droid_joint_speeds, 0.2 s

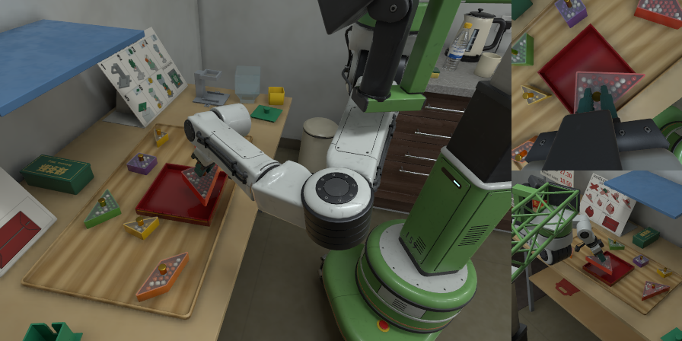R joints -65 79 100 125 -69 -59 -14, 720 -74 122, 32 -38 -87, -77 -64 0, 17. Torso joints 417. Base. Camera 694 608 667, -14 -76 -63, -99 15 4

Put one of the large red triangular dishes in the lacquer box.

[0.01, -0.07, 0.19, -0.03, 0.16, 0.12, 0.04, 1.00, 0.002, 0.000, 0.000, 0.00]
